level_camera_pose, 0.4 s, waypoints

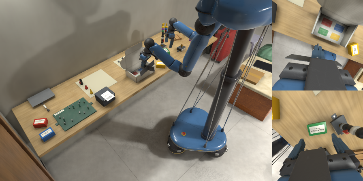R 274 1057 1720, -12 99 -3, -29 0 96, 94. L 15 975 1284, -21 97 15, 60 0 80, 2. Base. Camera 2049, -3 70 71, 100 4 0
R568764680488599497471500596094 L504744571479597515560500580002 B500500500

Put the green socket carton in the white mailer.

R565781679488599497471500596094 L504744571479597515560500580000
